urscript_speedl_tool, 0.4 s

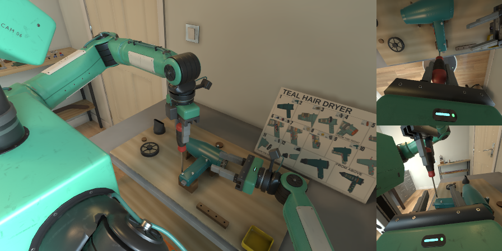R 104 475 472, -87 0 49, 49 1 87, 56. L -12 402 509, 0 100 -1, 51 -1 -86, 29. Base. Camera 651, 1 58 81, 100 -2 0

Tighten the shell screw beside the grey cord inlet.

speedl(in_tool([0.000, 0.000, 0.000, 0.00, 0.00, 0.00]), a=5) # right
rq_move(125) # right
speedl(in_tool([-0.005, -0.001, 0.000, -0.01, 0.00, -2.15]), a=5) # left
rq_move(255) # left
set_base([0.000, 0.000, 0.000])
